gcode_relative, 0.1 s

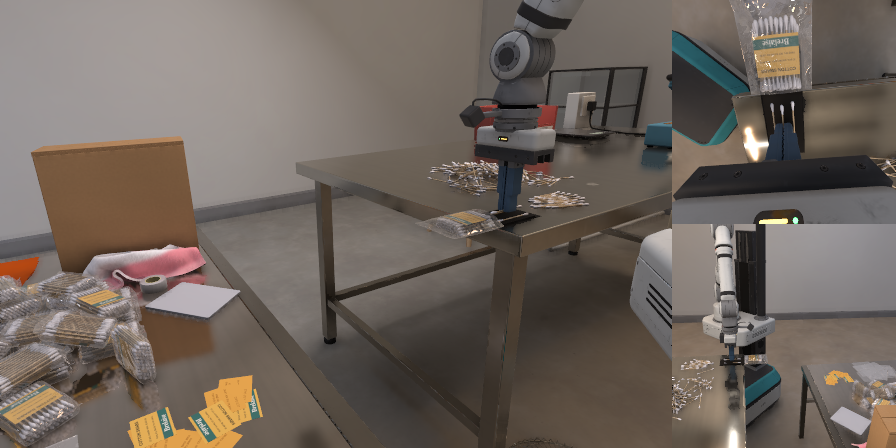R 335 332 645, 0 0 -100, 71 70 0, 1. Camera -372 421 838, 91 26 -31, 27 -96 -4

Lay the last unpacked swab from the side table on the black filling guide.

G91 G1 X0.1 Y0.2 Z-1.0 A0.0 B0.0 C0.0 S0.4
